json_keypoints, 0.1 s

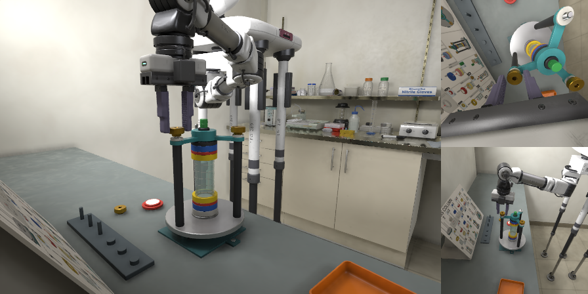R 758 373 244, 1 0 -100, -98 21 -1, 36. Base. Camera 1077 737 302, -76 -61 -20, -63 78 0
{"arm": {"points": [757.0, 373.6, 363.8, 784.9, 367.4, 244.0, 730.6, 379.1, 243.6]}, "base": [0.0, 0.0, 0.000]}

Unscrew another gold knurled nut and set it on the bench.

{"arm": {"points": [757.3, 374.0, 363.8, 777.9, 354.1, 244.0, 737.7, 392.5, 243.6]}}
